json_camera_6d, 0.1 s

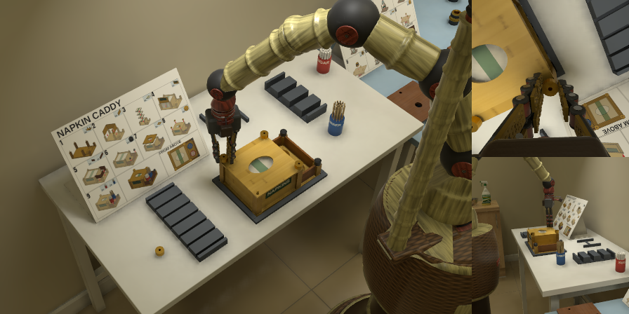R -36 -4 1768, 0 66 75, -97 17 -15, 23. Base. Camera 1447, 0 -66 -75
{"arm": {"position": [-0.036, -0.004, 1.768], "rotation": [0.229, 0.734, -0.639, -0.973, 0.170, -0.154], "gripper": 0.023}, "base": [0.000, 0.000, 0.000]}

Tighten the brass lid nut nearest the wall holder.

{"arm": {"position": [-0.035, -0.004, 1.768], "rotation": [0.229, 0.734, -0.640, -0.973, 0.170, -0.153], "gripper": 0.013}, "base": [0.000, 0.000, 0.000]}
